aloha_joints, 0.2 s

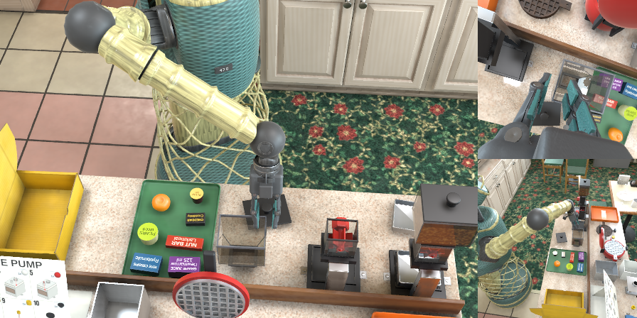R joints 139 19 41 102 111 58 -94, 795 -82 197, 33 -14 -93, -39 -92 0, 34. Torso joints 513. Camera 1559 -380 1555, -57 17 -80, 33 94 -3
[2.421, 0.332, 0.721, 1.781, 1.936, 1.006, -1.644, 0.30, 0.513]

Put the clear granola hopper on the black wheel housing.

[2.397, 0.327, 0.711, 1.773, 1.918, 0.993, -1.638, 0.30, 0.513]
